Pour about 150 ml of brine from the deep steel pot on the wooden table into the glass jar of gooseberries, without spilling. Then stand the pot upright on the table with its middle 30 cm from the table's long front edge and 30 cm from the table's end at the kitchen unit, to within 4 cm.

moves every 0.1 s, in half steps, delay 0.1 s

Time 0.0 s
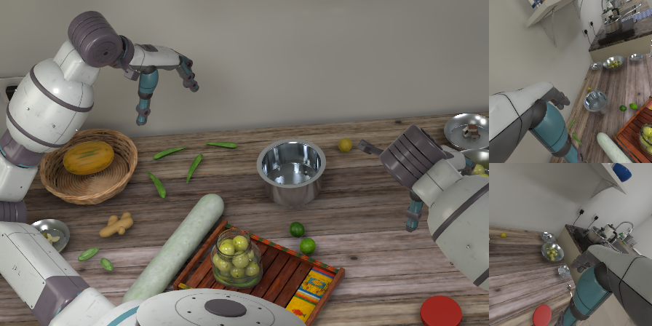C545 R564797506500600500570500572119t521486652i530630654m506630655e607783398 L432784577500600500430499428119t521513652i530370654m506370654e340807522

hold
L502504502500502500500t500497501i500503501m500504500
L507510505500504498500t500493501i500507501m500507500
L512520510501510496500t500490501i500510501m500510500
L520532516503516493500t500489500i500510500m500511500
L530548524502522489500t500490500i500510500m500511500
L539560530503528487500t500490500i500510500m500511500
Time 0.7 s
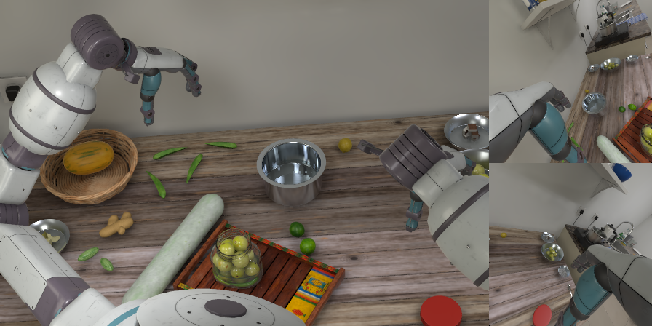C545 R564797506500600500570500572119t521486652i530630654m506630655e607783398 L436789580503600501424503435098t522501653i530383655m506382654e341812522

L542568536505532485500t500489500i500510500m500511500
L547572537505534485500t500489500i500510500m500511500
L547574537505536485500t500488500i500511500m500511500
L547574539504536483500t500496500i500502500m500501500
L547574539504536483500t501484499i500509499m500505499
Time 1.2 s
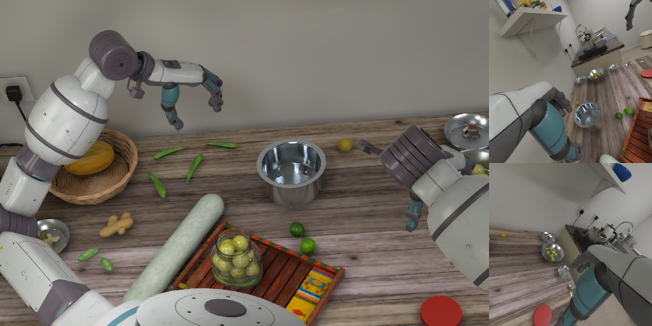C545 R563797506500600500570500572119t521486652i530630654m506630655e607783398 L446805588514599501411513457069t522487653i530398655m506398654e343820523

L547574539504534483500t500501500i500501500m500502500
L542568536505530485500t500501500m500501500
L537558529503526487500t499504500i500499500m500501500e508480510
L530548526502522489500m500501500e513482514
L528548527504522489500e531524520
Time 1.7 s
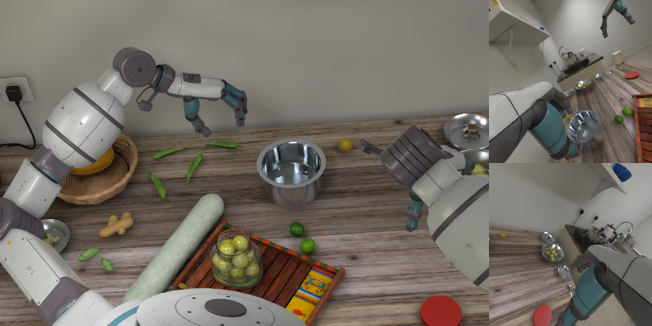C545 R563797506500600500570500572119t521486652i530630654m506630655e607783398 L459824597527596498405527487061t521482653i530401655m506401654e346819525

L535560531503526487500e560574530
R500502502 L542576536503530487500e581594536
L547582539503530487500e591592534
L547584537503528487500e590578530
L539572529504524489500
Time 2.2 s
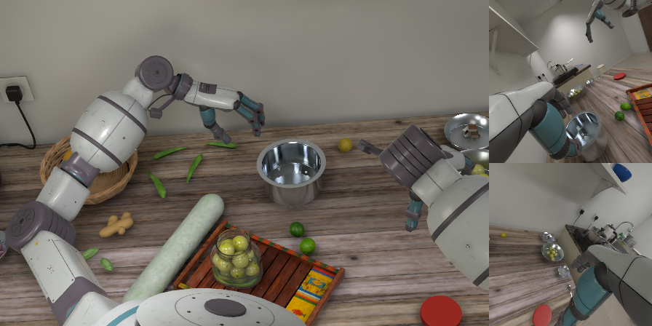C545 R564797507500600500570500572119t521486652i530630654m506630655e607783398 L469841606537592492408538511059t521482653i530402654m506402654e365840533

L529560522503518493500
L517540515503510497500
L512526510502506500500
L505512503
L502504500500500500500
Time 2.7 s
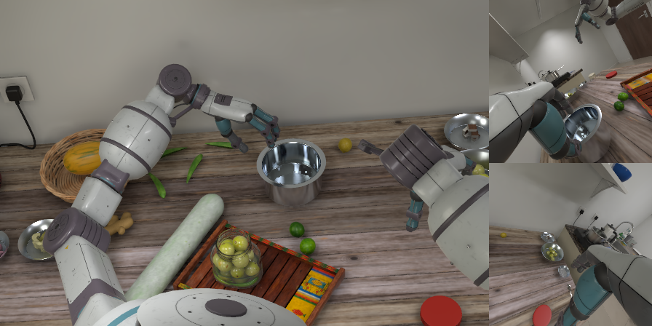C545 R564797506500600500570500572119t521486652i530630654m506630655e607783398 L476853610541591489412542523059t521482653i530402654m506402654e376846536

hold
L498500500
hold
hold
hold
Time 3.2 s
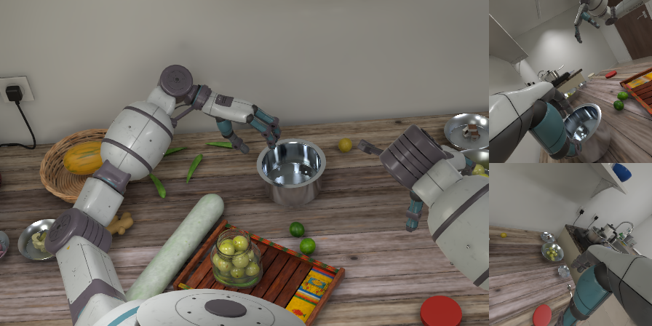C545 R564797506500600500570500572119t521486652i530630654m506630655e607783398 L476853610541591489412542523059t521482653i530402654m506402654e375846536

Le492488502
Le480468502
Le474456503
Le474454503
Le476456503
Le478456503
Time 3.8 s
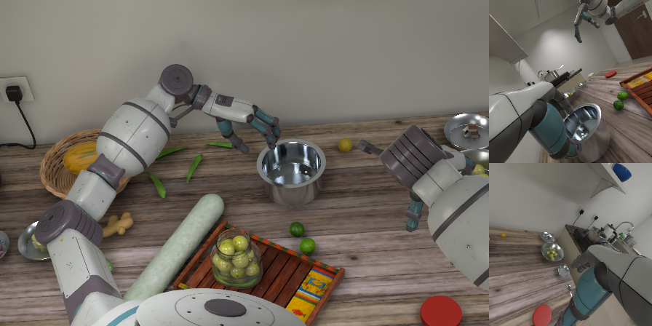C545 R564797506500600500570500572119t521486652i530630654m506630655e607783398 L476853610541591489412542523059t521482653i530402654m506402654e370836537

Le482458504
Le484460503
Le484462499
Le488466501
Le490466502
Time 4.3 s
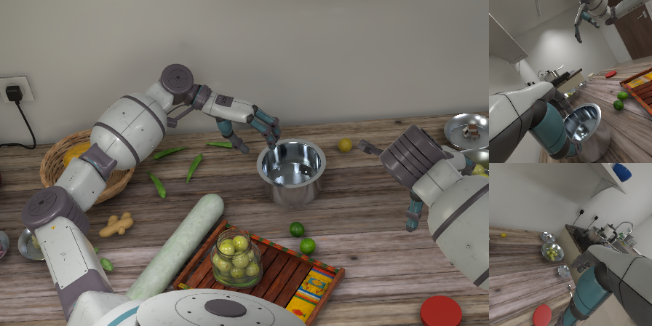C545 R564797506500600500570500572119t521486652i530630654m506630655e607783398 L476853610541591489412542523059t521482653i530402654m506402654e366826537

Le492468502
L498500500e492472500
Le494472501
Le494470501
Le494472499
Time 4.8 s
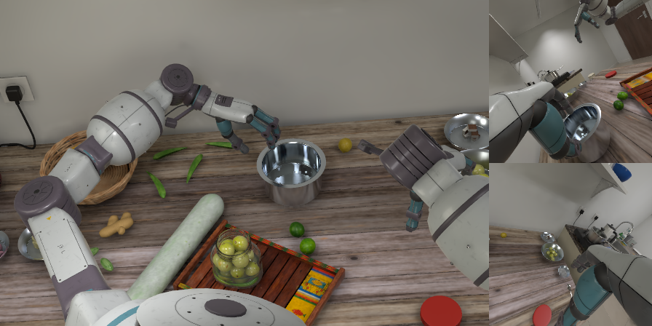C545 R564797506500600500570500572119t521486652i530630654m506630655e607783398 L476853610541591489412542523059t521482653i530402654m506402654e364819538

Le498476502
Le498478500
Le498480500
hold
hold
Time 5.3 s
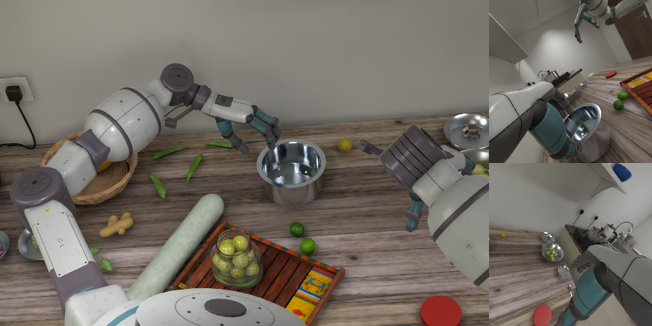C545 R564797506500600500570500572119t521486652i530630654m506630655e607783398 L476853610541591489412542523059t521482653i530402654m506402654e364814538

hold
L498508502t500497500i500503500m500503500
L498520502t500495500i500505500m500505500
L499538504
L499554504t500496500i500505500m500505500
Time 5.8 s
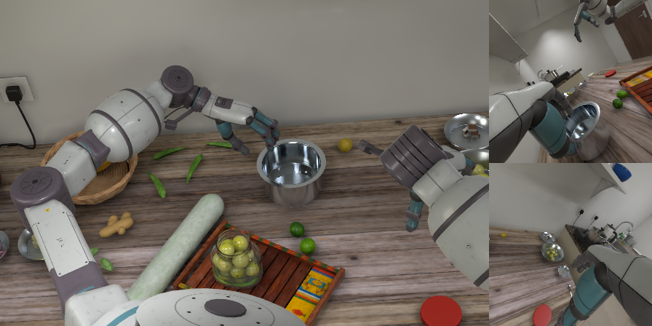C545 R564797506500600500570500572119t521486652i530630654m506630655e607783398 L475856610541591489412542523053t521479653i530405655m506405654e364814538

L501564504t500497500i500505500m500505500
L502566502t500497500i500505500e509512504
L506556499t500497500i500505500m500504500
L507542496t500496500i500505500m500504500
L505530497t500496500i500505500m500504500
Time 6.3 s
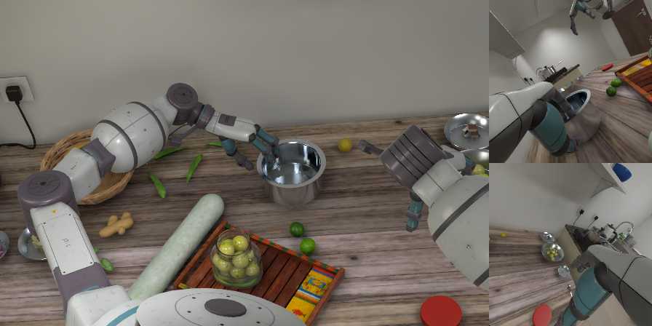C545 R564797506500600500570500572119t521486652i530630654m506630655e607783398 L476871611541590489413543523041t521474653i530413654m506412654e366818538

L504522499t500496500i500505500m500504500
Lt500496500i500505500m500504500
Lt500496500i500505500m500504500
Lt500496500i500505500m500504500
Lt500496500i500505500m500504500
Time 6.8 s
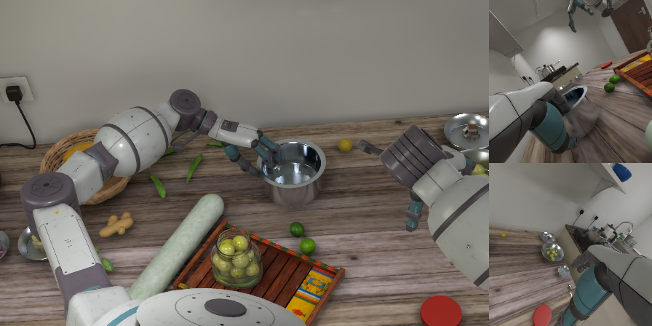C545 R564797506500600500570500572119t521486652i530630654m506630655e607783398 L477874610541591489412542523027t522468653i530421655m506419654e366819539

Lt500496500i500505500m500504500
Lt500496500i500505500m500504500
Lt500495500i500505500m500504500
Lt499495500i500501500m500504500
Lt499495500m500505500
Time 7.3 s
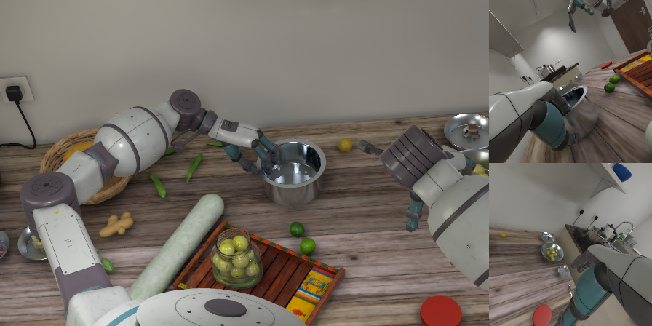C545 R564797506500600500570500572119t521486652i530630654m506630655e607783398 L477874610541591489412542523016t522462653i530426655m506424654e366819539

L498502500t500495500i500499499m499500500
Lt500495500m500499500
Lt500495500
Lt500495500
Lt500495500i500499500
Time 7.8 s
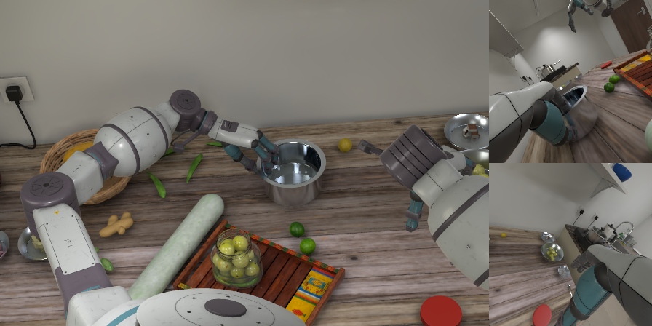C545 R564797506500600500570500572119t521486652i530630654m506630655e607783398 L477875610541591489412542523009t521454653i530425654m506424655e366819539

Lt500496500
Lt500496500
Lt500495498i500504499m500503499
Lt501487494i500510497m500506497
Lt501487494i500510497
L500494500i500509497m500506497
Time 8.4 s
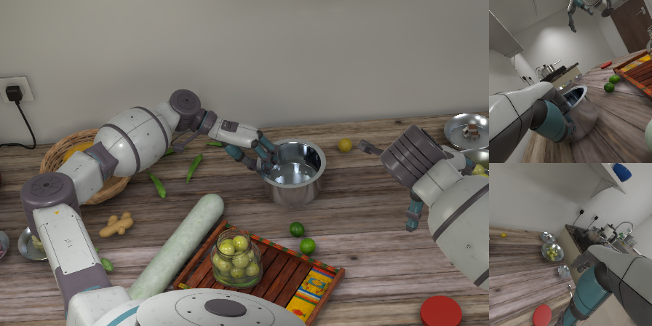C545 R564797506500600500570500572119t521486652i530630654m506630655e607783398 L477875610541591489412542523001t522447652i530426654m506425654e366819539

L500486500t502487495i500510497m500506498
L500472500t502486494i499510496m500507497
L500458500t502483493i499512496
L498442498t502480492i499513495m500508497
L498428498t503479491i500514495
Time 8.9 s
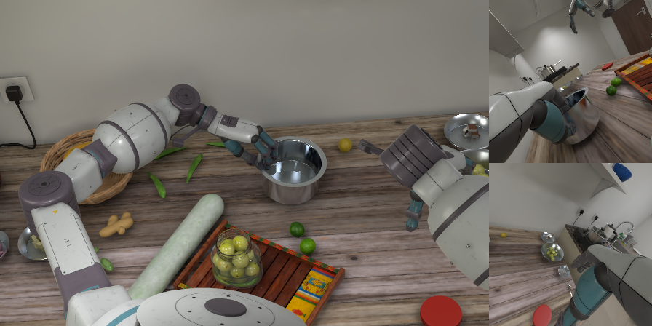C545 R564797506500600500570500572119t521486652i530630654m506630655e607783398 L477868610540591489412541523001t521448652i529427654m505425655e366818538

L498412498m501509496e491474498
L497402495
L489400486500502498500
L479408478500504498500
L466416466500508500500
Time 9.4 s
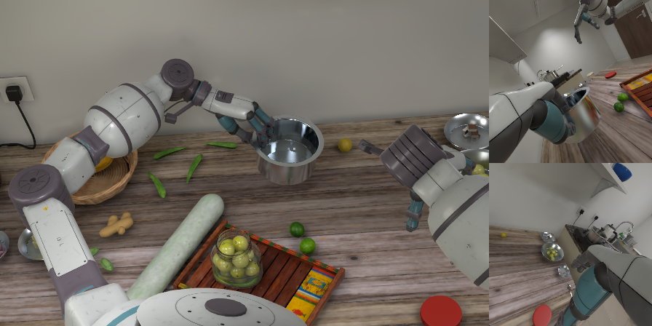C545 R564797506500600500570500572119t521486652i530630654m506630655e607783398 L474845608539592490412540525001t521448651i530428653m506425655e362811537

L455428454500510502500
L445444444501510506500
L440460437501512506500
L437470434501514506500
L435478434501514506500
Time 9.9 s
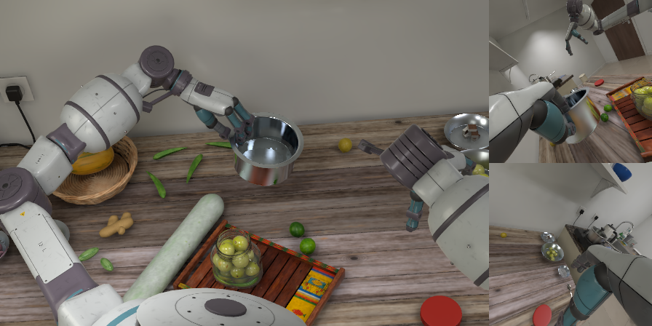C545 R564797506500600500570500572119t521486652i530630654m506630655e607783398 L461833594532594489412534534001t521448651i530428653m506425655e350806529

L434480432502514508500
L434480432502514508500
L434480432502514508500
L434482432500514508500e454488459
L434482432500514508500e457494460
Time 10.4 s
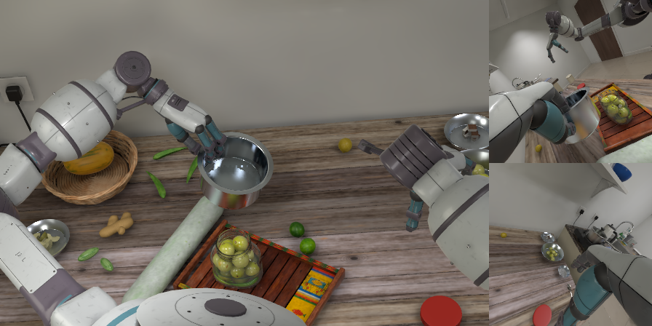C545 R564797506500600500570500572119t521486652i530630654m506630655e607783398 L445829579523597490414525544001t521448651i530428653m506425655e339802520

L437482434500514508500
L442482441499514506500
L450486447499512504500
L461488459499510504500
L471490467498506502500
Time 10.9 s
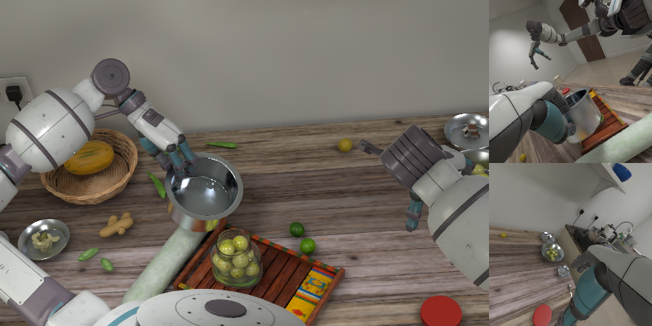C545 R564797506500600500570500572119t521486652i530630654m506630655e607783398 L429825563514599491418517554001t521448651i530428653m506425655e327800508

L481494477498504500500
L487494486498504500500t504480492m500510495
hold
L498496498
hold
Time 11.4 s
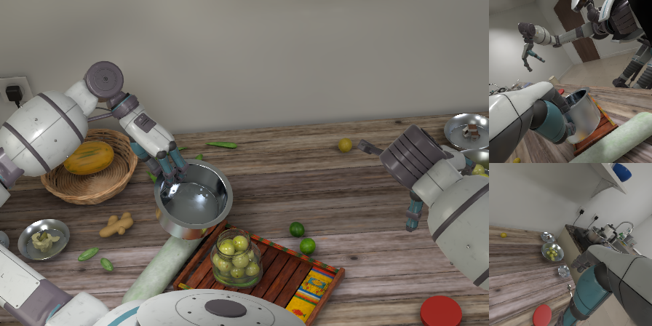C545 R564797506500600500570500572119t521486652i530630654m506630655e607783398 L426825560512599491419515556001t521448652i530428653m506425655e326799506

hold
L500496498497500497500
hold
hold
hold
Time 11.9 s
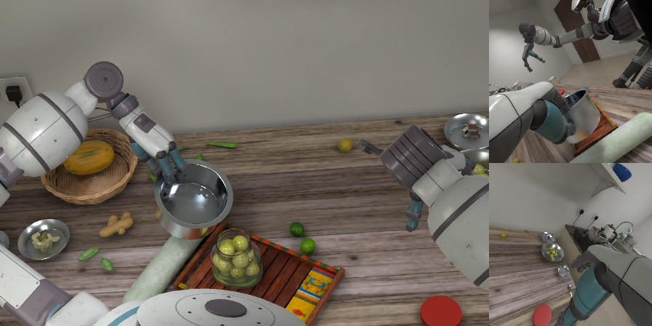C545 R564797506500600500570500572119t521486652i530630654m506630655e607783398 L426825559512599490419516556001t521448652i530428653m506426654e326799505

L502496500498500500500
L502500500500500502500
L504504499503500505500
L503506497508500509500
L505506495509500512500
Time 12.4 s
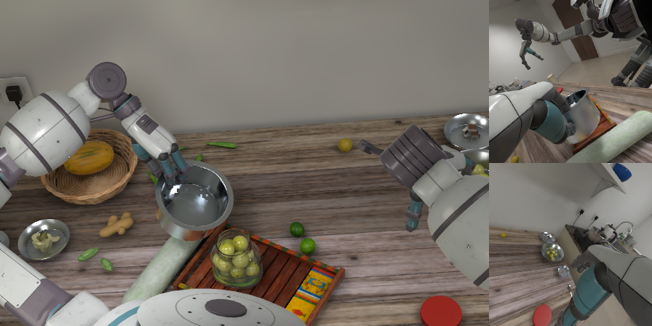C545 R564797506500600500570500572119t521486652i530630654m506630655e607783398 L426826559508599492418511557001t521448652i530428653m506426654e326799506

L507506494509500514500
L509504494510500516500
L511500494512500516500
L510498492511500514500
L509494492508500510500
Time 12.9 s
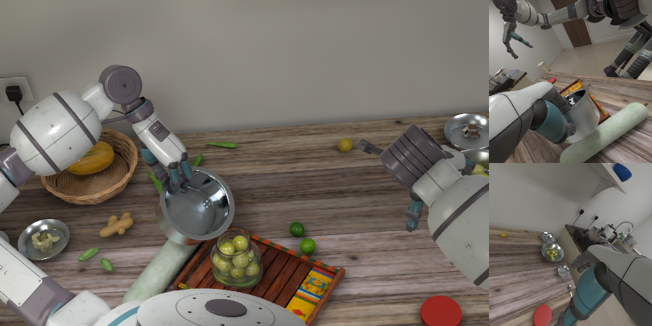C545 R564797506500600500570500572119t521486652i530630654m506630655e607783398 L428828559492600504418491557000t521448652i530428654m506426654e328799509

L507494494506500507500
L505494495503500505500
hold
hold
hold
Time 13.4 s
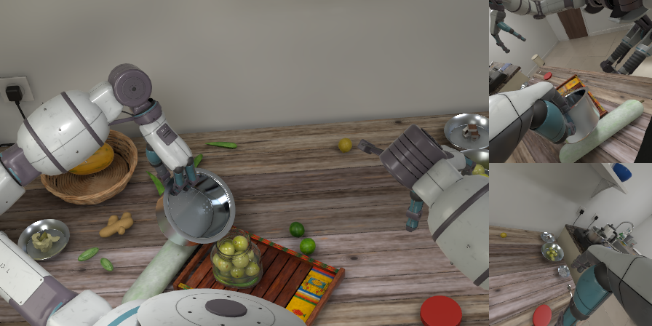C545 R564797506500600500570500572119t521486652i530630654m506630655e607783398 L429828558486599508419484556000t522447652i530428654m506426654e330799511

hold
hold
hold
Lt504481493
hold
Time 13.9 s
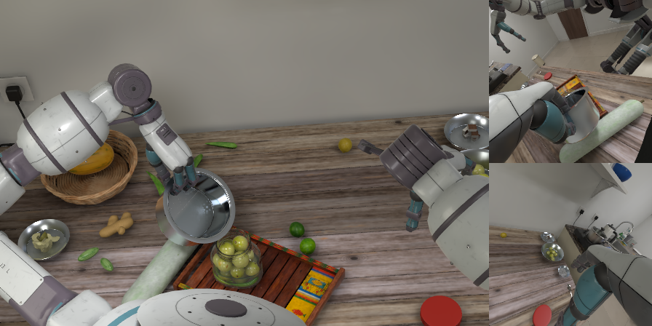C545 R564797506500600500570500572119t521486652i530630654m506630655e607783398 L429828558486599508419484556000t522447652i530428654m506426654e330799511

hold
hold
hold
hold
hold
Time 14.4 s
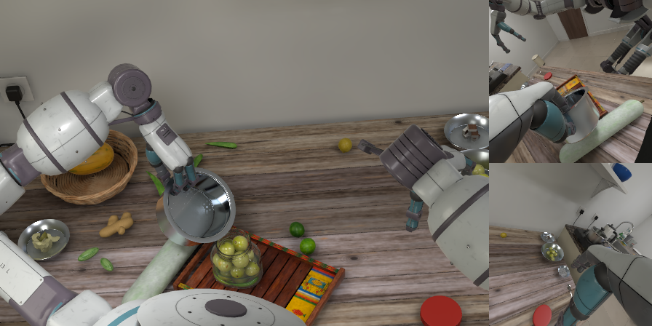C545 R564797506500600500570500572119t521486652i530630654m506630655e607783398 L429828558486599508419484556000t522447652i530427654m506426654e330799511

hold
hold
hold
hold
hold
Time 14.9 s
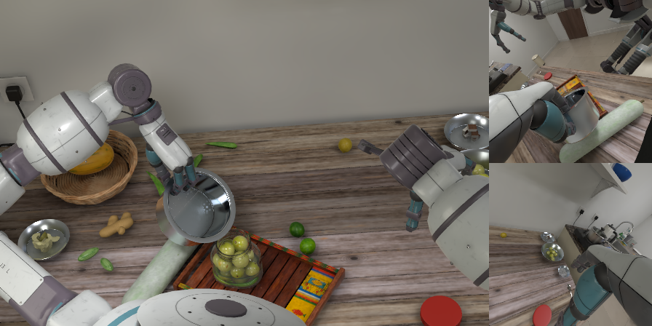C545 R564797506500600500570500572119t521486652i530630654m506630655e607783398 L429828558486599508419484556000t522447652i530427654m506426654e330799511

hold
L502496500500500500500
L504494499
L505494497500500500500
L505494497500500502500t504482492m501511494
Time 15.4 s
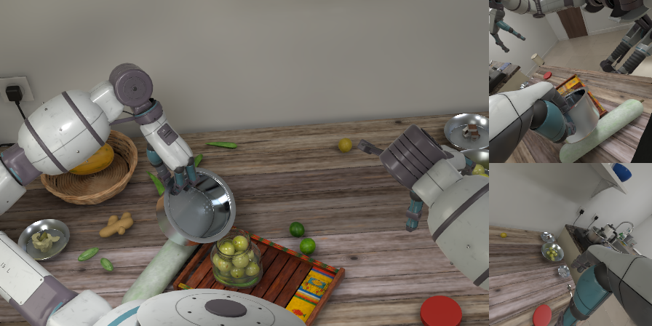C545 R564797506500600500570500572119t521486652i530630654m506630655e607783398 L429828558485598509419483556000t522447652i530427654m506426654e330799511

L505494497500500502500
L505494497500500502500
L505492497500500502500
L505492497502500502500
L503492497502500502500
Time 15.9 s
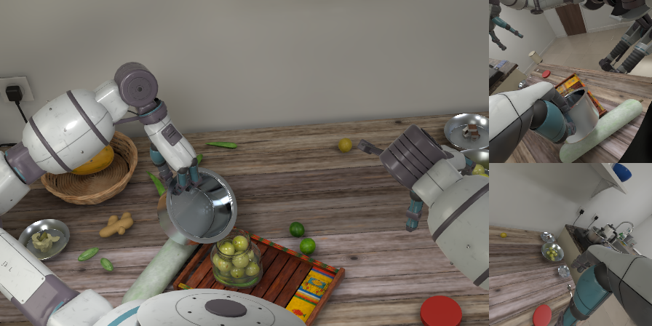C545 R564797506500600500570500572119t521486652i530630654m506630655e607783398 L430827557481598511420479556000t522447652i530428654m507426654e332800513

L503492497502500502500
L503492497500500502500
L503494497500500502500
L503494495500500502500
L503494495502500502500
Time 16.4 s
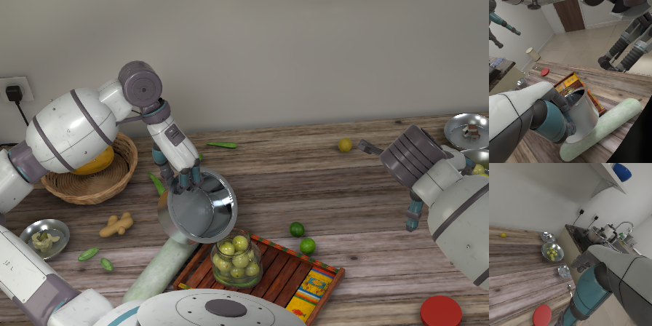C545 R564797506500600500570500572119t521486652i530630654m506630655e607783398 L431826557478597513420475555000t522447652i530427654m507426654e333800515

L505492495502500502500
L505492497500500502500
L503492497500500502500
L502494498500500502500
L502494498502500502500
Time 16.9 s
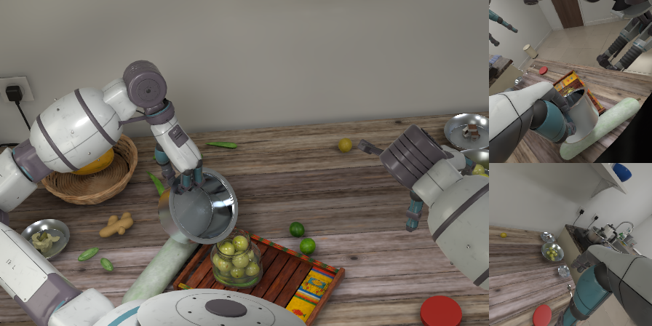C545 R564797506500600500570500572119t521486652i530630654m506630655e607783398 L432825557475596515421471554000t522447652i530427654m507426654e334800516

L503494497t503482493i499515494m500510495
L503494497500500500500
L502494498500500500500
L502494498500500500500
L502494498500500500500
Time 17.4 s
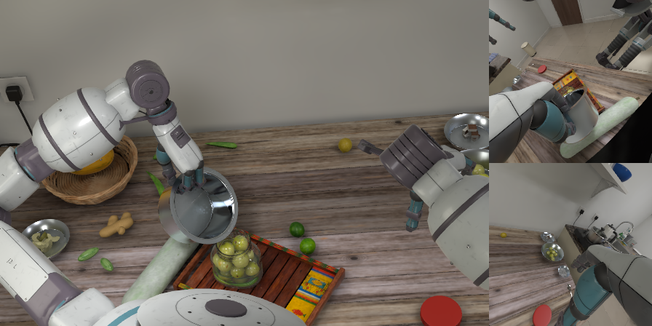C545 R564797506500600500570500572119t521486652i530630654m506630655e607783398 L432825556473595517422469554000t522448652i529428653m506426654e335801517

L503494497500500500500
L503494497500500500500
L502496498500500500500
L502496498
hold
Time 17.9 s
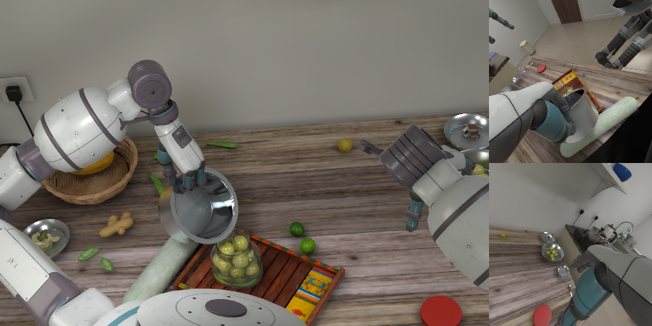C545 R564797506500600500570500572119t521486652i530630654m506630655e607783398 L432825556472594517422467554000t522447652i529428653m506426654e336801517

hold
hold
hold
hold
L500496500500500500500
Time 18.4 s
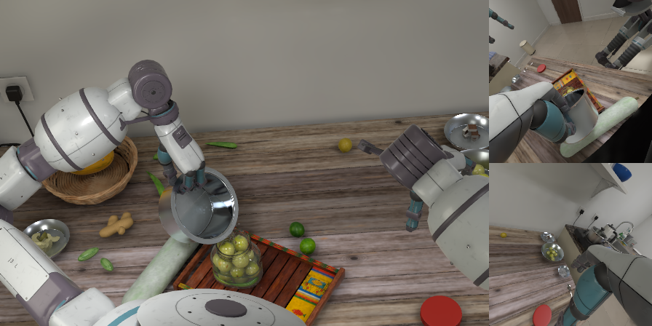C545 R564797506500600500570500572119t521486652i530630654m506630655e607783398 L432825556472594517422467554000t522447652i529428653m506427654e336801518

hold
hold
hold
hold
hold
